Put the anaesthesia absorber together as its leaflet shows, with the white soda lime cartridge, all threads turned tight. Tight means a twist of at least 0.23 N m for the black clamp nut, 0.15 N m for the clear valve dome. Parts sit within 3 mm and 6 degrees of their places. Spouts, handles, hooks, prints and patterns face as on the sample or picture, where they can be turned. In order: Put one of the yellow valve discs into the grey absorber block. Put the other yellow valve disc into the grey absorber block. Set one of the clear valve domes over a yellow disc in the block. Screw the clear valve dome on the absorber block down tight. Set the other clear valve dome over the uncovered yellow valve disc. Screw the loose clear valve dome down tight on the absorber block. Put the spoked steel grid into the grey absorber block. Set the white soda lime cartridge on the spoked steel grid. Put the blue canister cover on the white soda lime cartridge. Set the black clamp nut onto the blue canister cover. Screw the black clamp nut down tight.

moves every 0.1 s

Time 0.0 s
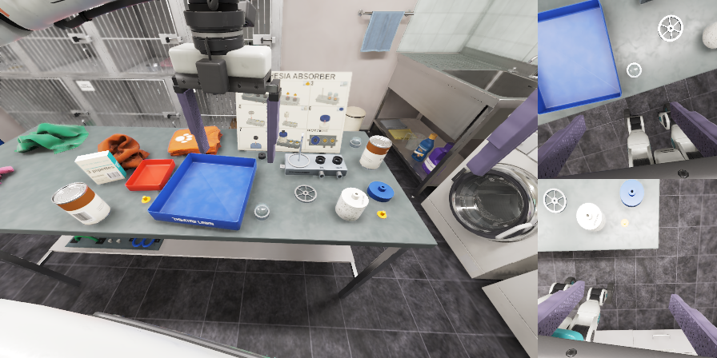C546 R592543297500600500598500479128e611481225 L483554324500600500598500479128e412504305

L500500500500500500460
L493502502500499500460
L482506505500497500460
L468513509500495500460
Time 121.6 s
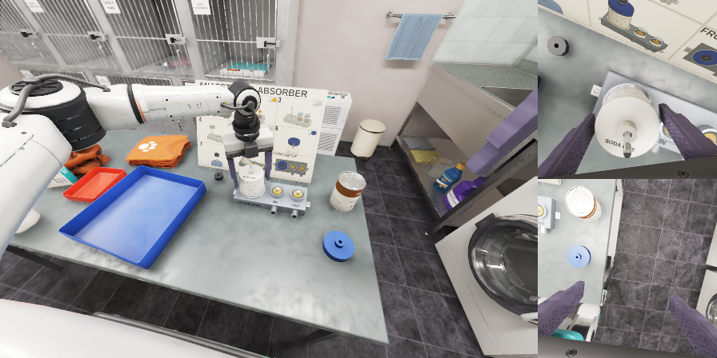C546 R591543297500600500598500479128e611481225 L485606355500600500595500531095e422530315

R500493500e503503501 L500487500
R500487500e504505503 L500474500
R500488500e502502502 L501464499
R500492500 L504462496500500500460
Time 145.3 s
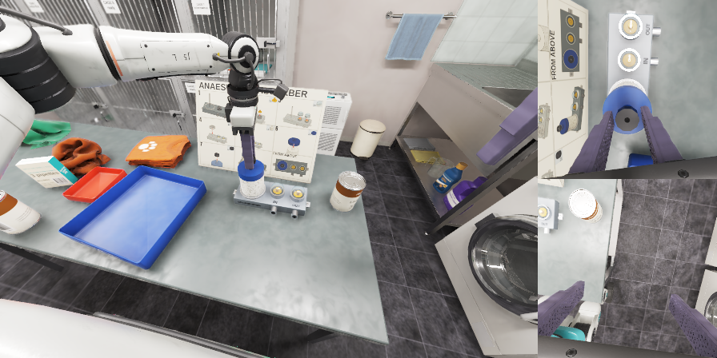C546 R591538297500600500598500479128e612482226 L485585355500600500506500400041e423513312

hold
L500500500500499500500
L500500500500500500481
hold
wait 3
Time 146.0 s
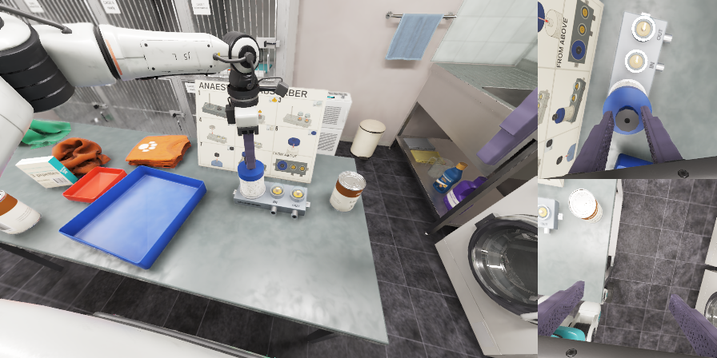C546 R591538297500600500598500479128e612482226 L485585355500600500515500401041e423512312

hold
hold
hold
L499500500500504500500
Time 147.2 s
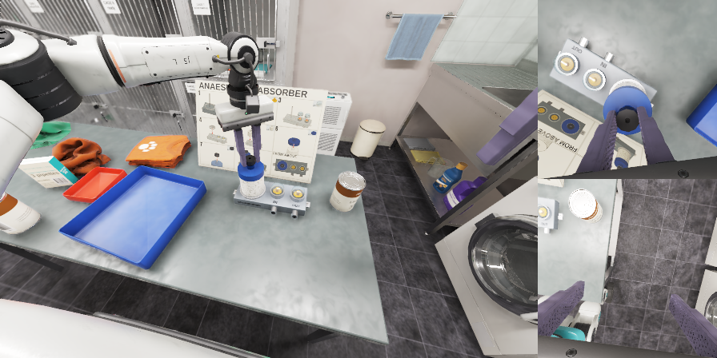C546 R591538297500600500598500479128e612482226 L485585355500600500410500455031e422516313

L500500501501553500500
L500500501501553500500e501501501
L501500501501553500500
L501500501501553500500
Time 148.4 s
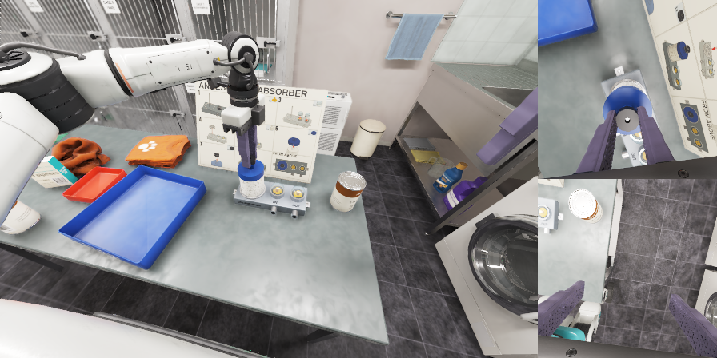C546 R591538297500600500598500479128e612482226 L485585355499600500548500587031e422521314

L502499499501553499500
L502499499501553499500
L501499499500553499500
L501499499500553500500
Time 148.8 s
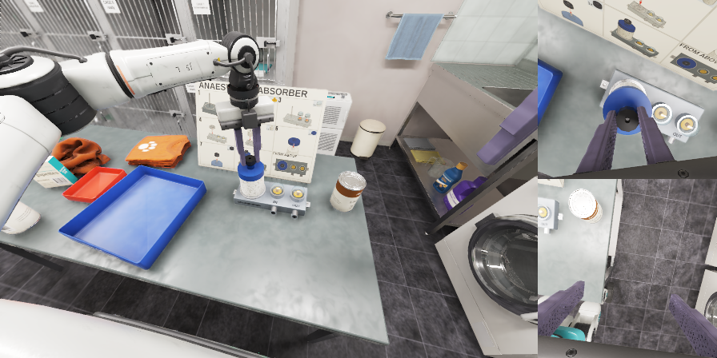C546 R591538297500600500598500479128e612482226 L485585355500600500597500525031e422523314

L501499499500553500500
L501499499500553500500
L501499499500553500500e500500500
L500499499500550500500
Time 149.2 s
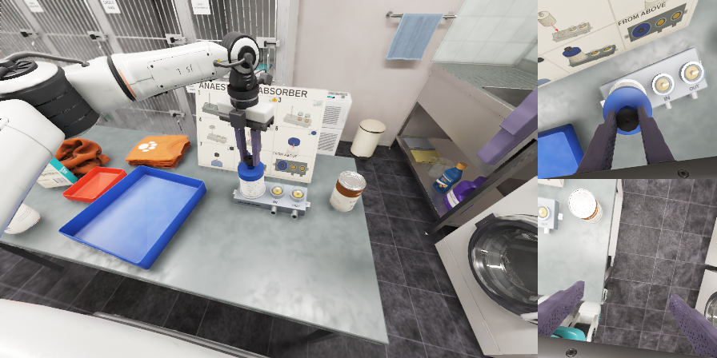C546 R591538297500600500598500479128e612482226 L485585355500600500585500447031e422524314

L500499499500531500500
hold
L500499499500501500500
hold
L500499499500500500510
hold
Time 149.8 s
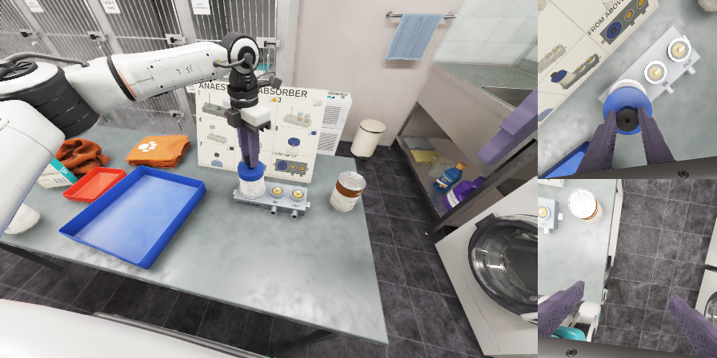C546 R591538297500600500598500479128e612482226 L485585355500600500567500426031e422524314

hold
hold
hold
hold
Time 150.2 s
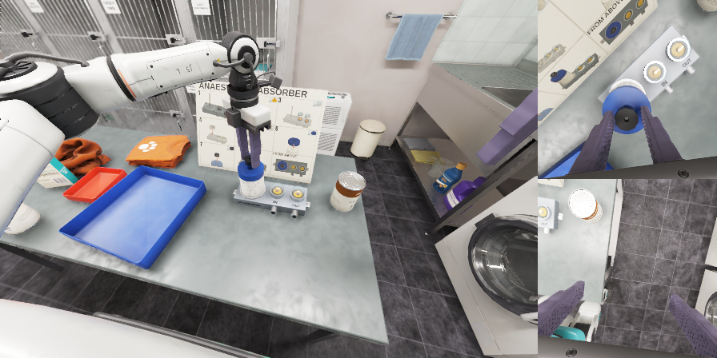C546 R591538297500600500598500479128e612482226 L485585355500600500567500426041e422524315

L500500501500496500500
L500500500500477500500
L500500500500458500500
L500500500500450500500
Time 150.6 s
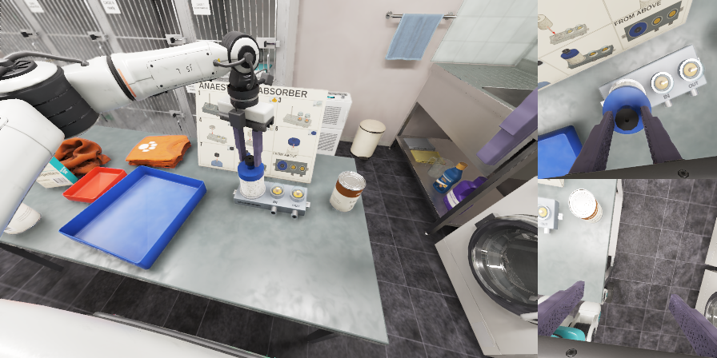C546 R591538297500600500598500479128e612482226 L485585355500600501592500461041e422524315

L500500500500448499500e499495499
L500500500500447499500
L499500500499447500500
L500500500499447500500
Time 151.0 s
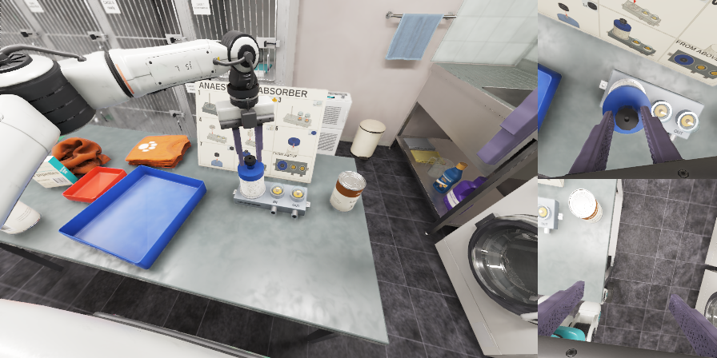C546 R591538297500600500598500479128e612482226 L485585355500600500592500540041e422522314

L500500500500448500500
L500500500500448500500
L500500500500447499500
L500500500500447499500e499494499
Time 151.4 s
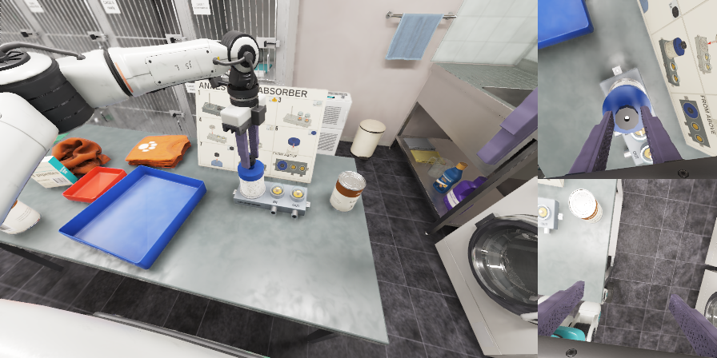C546 R591538297500600500598500479128e612482226 L485585355500600500534500594041e422522314

L500500500500448500500
L500500500500448500500
L500500500500448500500
L500500500500448500500
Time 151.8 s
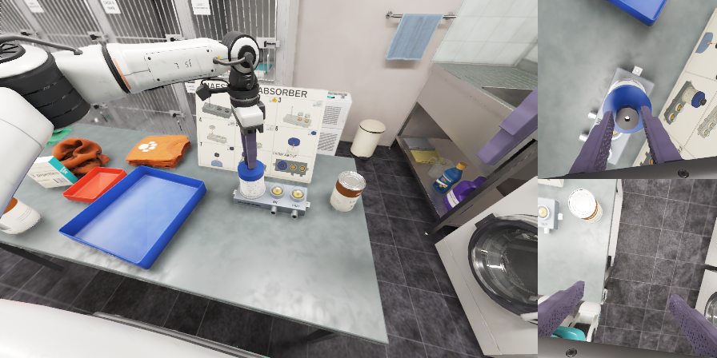C546 R591538297500600500598500479128e612482226 L485585355500600500457500590041e422520314

L500500500500447499500
L500500500500447499500
L500500500500448500500e502493499
L500500500500448500500
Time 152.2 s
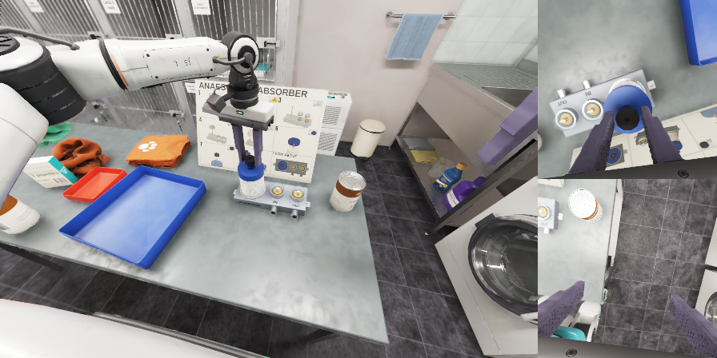C546 R591538297500600500598500479128e612482226 L485585355500600500405500531041e422518313

L500500500500447500500
L500500500500447500500
L500500500500448500500
L500500500500448500500
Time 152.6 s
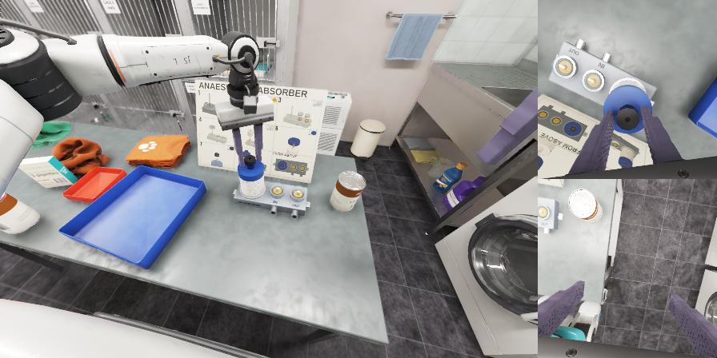C546 R591538297500600500598500479128e612482226 L485585355500600500412500452041e422516313

L500500500500448500500
L500500500500448499500e501491498
L500500500500447499500
L500499499500447500500
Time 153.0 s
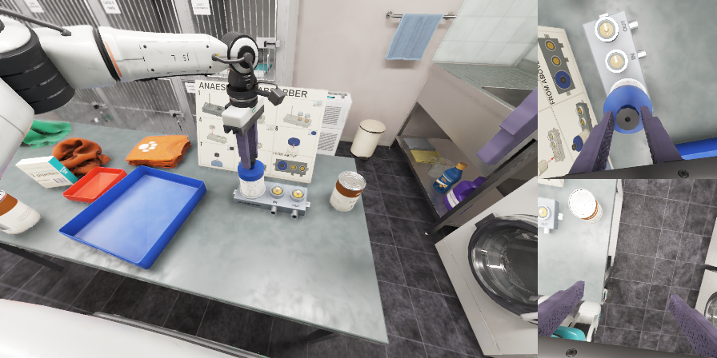C546 R591538297500600500598500479128e612482226 L485585355500600501474501403041e423513312

L501500499499452500500
L500500500500470500500
hold
hold
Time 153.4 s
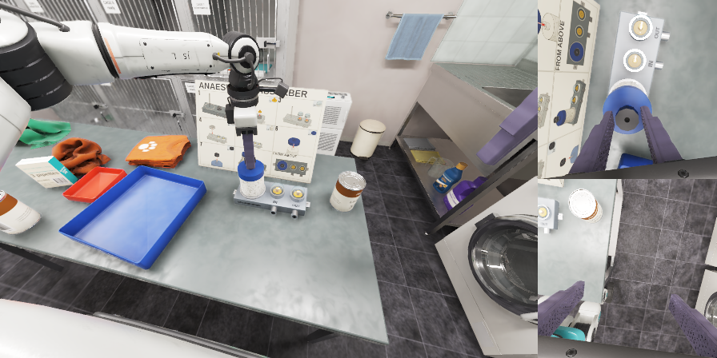C546 R591538297500600500598500479128e612482226 L485585355500600501511501401041e423512312

L500500500499500500481
hold
hold
hold
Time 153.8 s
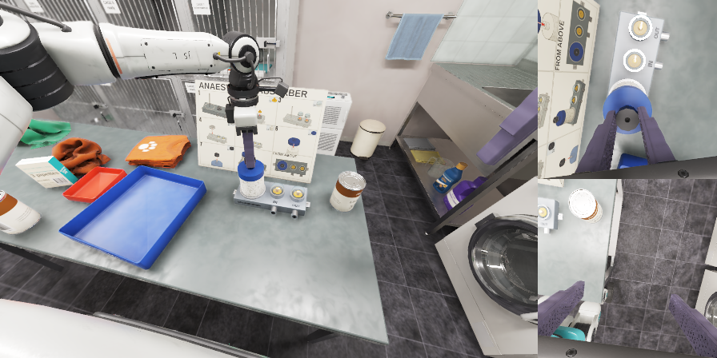C546 R591538297500600500598500479128e612482226 L485585355500600500511500401032e424512312

L500500500500504500500
L500500500500524500500
L500500500500544500500
L500500500500552500500
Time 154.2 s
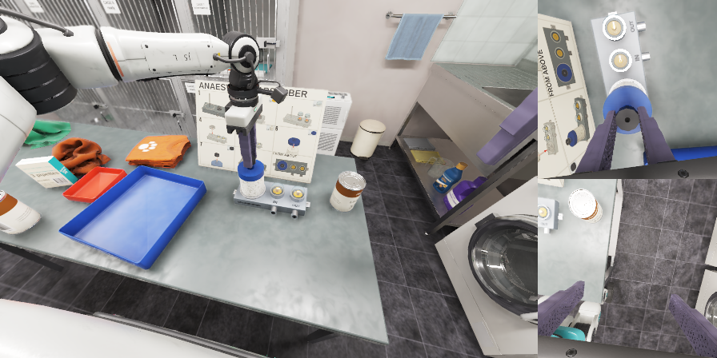C546 R591538297500600500598500479128e612482226 L485585355500600500466500406032e423513312

L500500500500554500500
L500500500501554500500
L500500500501554500500
L500500501500554500500
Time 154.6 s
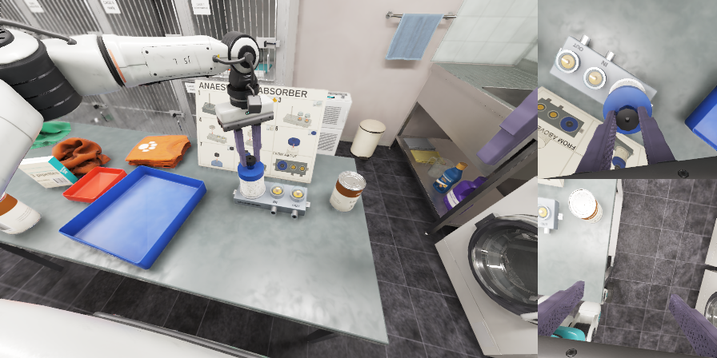C546 R591538297500600500598500479128e612482226 L485585355500600500408500462032e422516313

L500500501500554500500
L500500501500554500500e499502500
L501500500500554500500
L501500500500554500500
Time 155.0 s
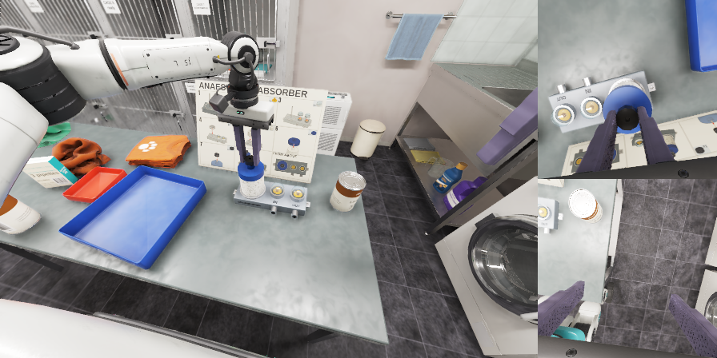C546 R591538297500600500598500479128e612482226 L485585355500600500409500543031e422518313

L501500500500554500500
L501500500500554500500
L501500500500554500500
L501500500501554500500
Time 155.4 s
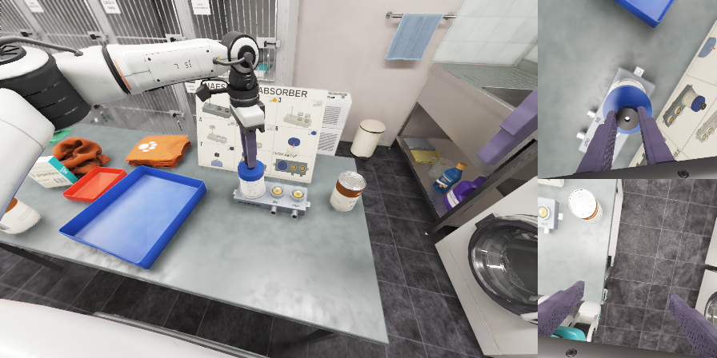C546 R591538297500600500598500479128e612482226 L485585355500600500470500595031e422520314

L501500500501554500500e499501500
L501500500500555500500
L501500500501555500500
L501500500501554500500
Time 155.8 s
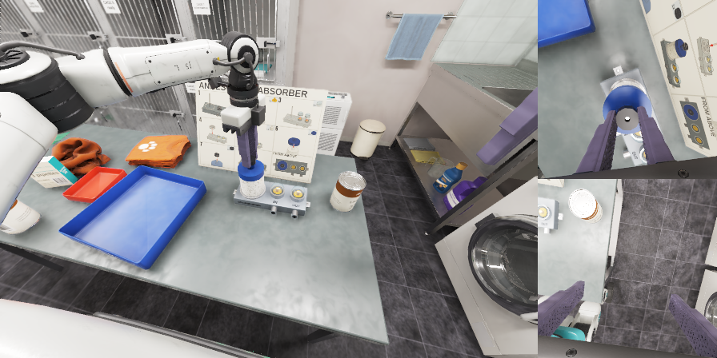C546 R591538297500600500598500479128e612482226 L485585355500600500551500586031e422521314

L501500500501554500500
L501500500501554500500
L501500500501554500500
L501500500501554500500e499501500
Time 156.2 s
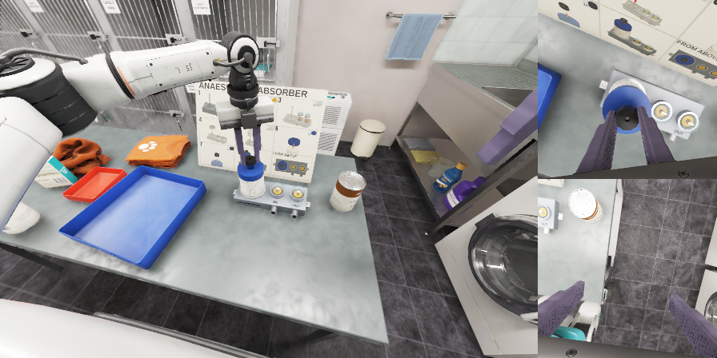C546 R591538297500600500598500479128e612482226 L485585355500600500598500521031e422523314

L501500500501554500500
L501500500500555500500
L501500500500552500500
L501500500500533500500
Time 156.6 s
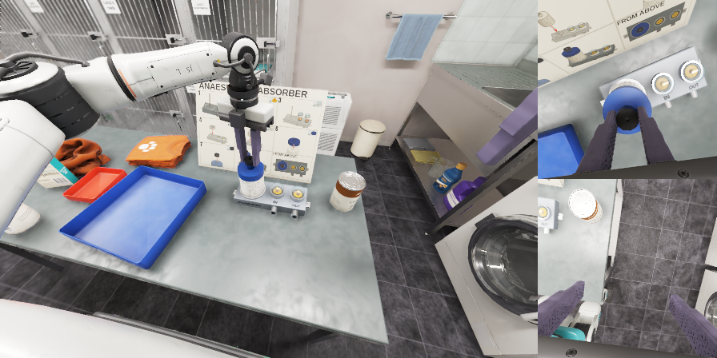C546 R591539297500600500598500479128e612482226 L485585355500600500587500450031e422524315

L500500499500514500500
L500500499
hold
L500500499500504500500
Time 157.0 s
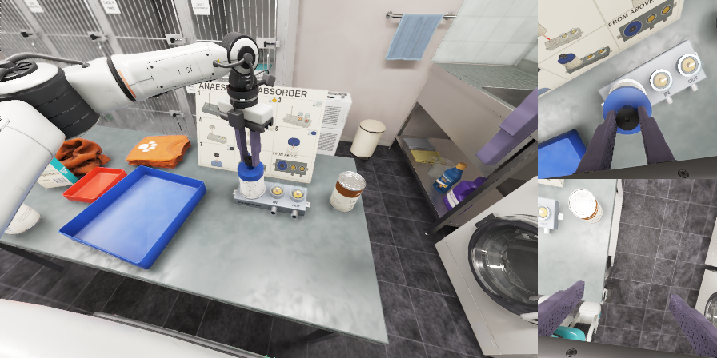C546 R591539297500600500598500479128e612482226 L485585355500600500584500445032e422525315

L500500499500515500500
L500500500500524500500
L501500500500518500500
hold
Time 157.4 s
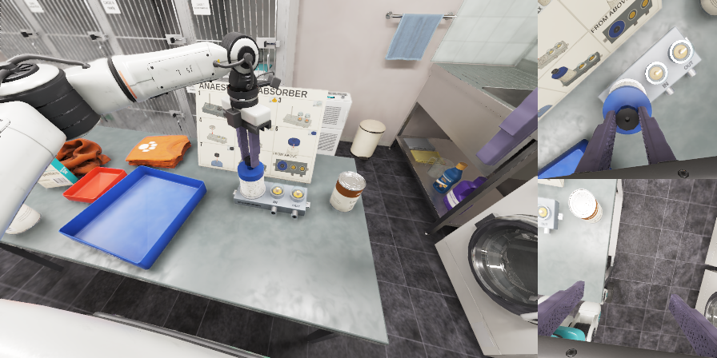C546 R591539297500600500598500479128e612482226 L485585355500600500570500428033e422525315

hold
L500500500500502500510
L500500500500502500508
hold
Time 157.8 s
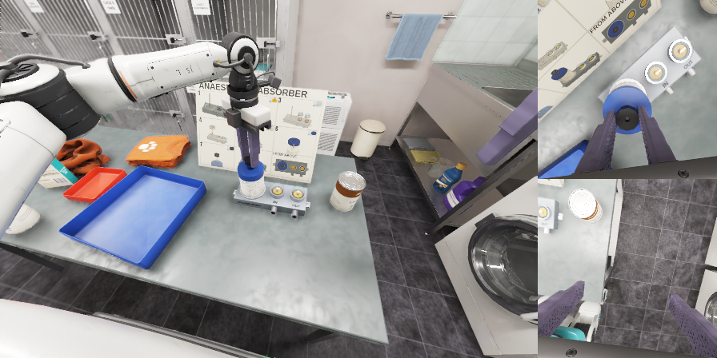C546 R591539297500600500598500479128e612482226 L485585355500600500569500427041e422525315

hold
L500500500500497500500
L500500500500477500500
L500500500500456500500e500494499
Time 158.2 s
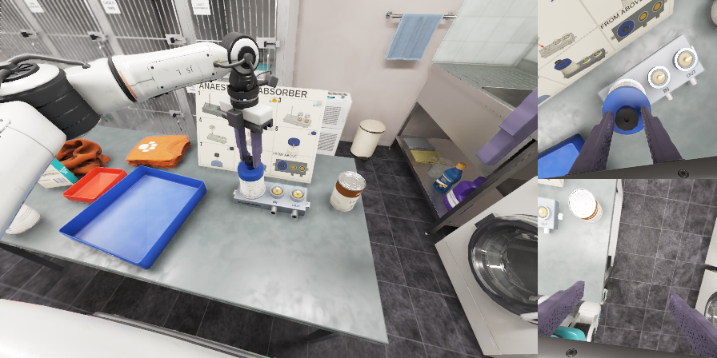C546 R591539297500600500598500479128e612482226 L485585355500600500584500446041e422525315

L500499500500447500500
L500499500500446499500
L500500500500446499500
L499500500500449500481
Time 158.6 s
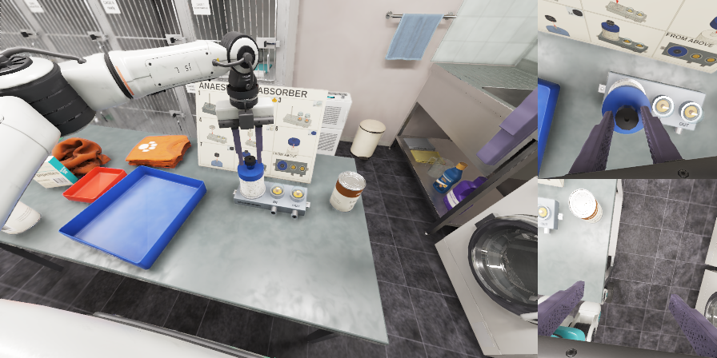C546 R591538297500600500598500479128e612482226 L485585355500600501597499525041e422523314

L500500500500469500500
L500500500500490500500
L500500500
hold
hold
